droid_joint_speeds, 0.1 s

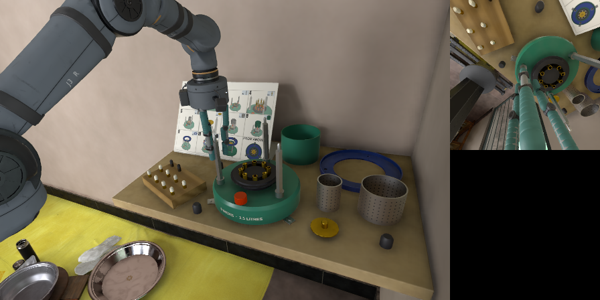R joints 3 1 51 66 -20 74 -116, 684 -45 174, 0 0 -100, 100 2 0, 34. Torso joints 813. Base. Camera 119 -401 523, 77 45 -46, 45 -89 -11

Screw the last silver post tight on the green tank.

[0.00, 0.00, 0.02, 0.01, 0.01, -0.03, 0.00, 0.80, 0.000, 0.000, 0.000, 0.00]
